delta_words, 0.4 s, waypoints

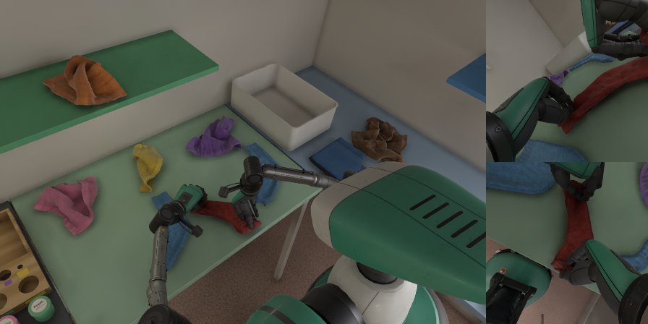R 103 975 653, 36 80 -48, -49 60 64, 0, tips 15 36 126, 20 51 126, 4 50 126, -13 47 121, -28 49 109. L -53 997 747, 24 86 45, -39 51 -77, 0, tips 15 -42 123, 21 -55 126, 4 -53 125, -13 -49 122, -27 -51 109. Base. Camera 1015, 6 72 69, 100 -9 0

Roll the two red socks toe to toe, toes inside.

R left 4 away 5 tipnear 7 tipright 5t502522492i499489496m500494497r500500500l500501500 L down 2 tipaway 0 open 1t500503501i500500500m500500499r500500500l500500500 B500500500
